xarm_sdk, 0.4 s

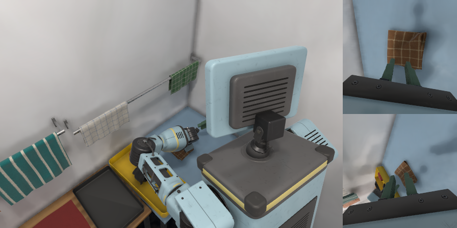R 525 -175 140, 44 62 -65, -19 -65 -74, 24. L 506 -14 74, 42 -3 -91, -91 -3 -42, 27. Base. Camera -122 456 1099, 60 -39 -70, -52 -85 2
right.set_servo_cartesian([525.3, -174.9, 139.7, -131.4, -9.7, -27.2])
right.set_gripper_position(184)
left.set_servo_cartesian([505.8, -14.3, 74.2, -155.1, -2.1, -89.1])
left.set_gripper_position(212)
base.move(0.0, 0.0, 0.0)

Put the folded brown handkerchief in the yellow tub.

right.set_servo_cartesian([552.8, -188.7, 199.2, -129.8, -11.1, -40.9])
right.set_gripper_position(207)
left.set_servo_cartesian([525.3, -17.3, 74.3, -161.2, -2.8, -87.0])
left.set_gripper_position(235)
